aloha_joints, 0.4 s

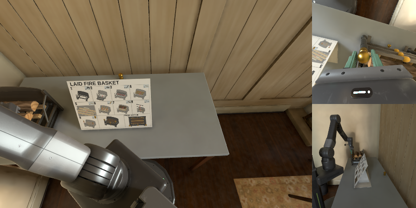R joints -21 39 93 0 48 -129, 522 104 225, 0 0 -100, 50 86 0, 41. Torso joints 521. Base. Camera -124 -54 810, 34 -43 -83, -78 -62 0
[-0.360, 0.683, 1.617, -0.003, 0.844, -2.253, 0.37, 0.521, 0.000, 0.000, 0.000]

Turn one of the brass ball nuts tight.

[-0.360, 0.683, 1.618, -0.006, 0.843, -2.762, 0.01, 0.521, 0.000, 0.000, 0.000]
